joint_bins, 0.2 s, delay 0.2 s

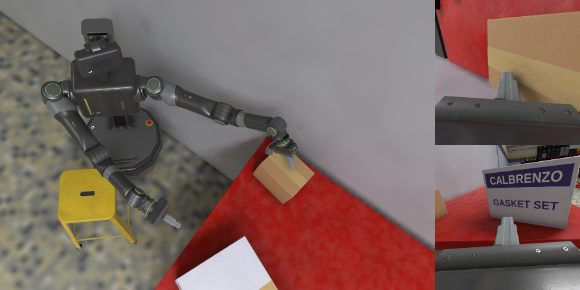R joints 82 -17 35 45 -25 -34, 766 259 998, 65 76 -1, 76 -65 0, 0. L joints 78 71 36 31 -82 81, 587 780 1061, 62 41 -67, -56 -37 -74, 0. Torso joints 471. Camera 994 182 2407, -36 19 -91, 16 98 14

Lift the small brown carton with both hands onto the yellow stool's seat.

128 128 127 128 128 128 1 125 128 130 130 128 129 1 128
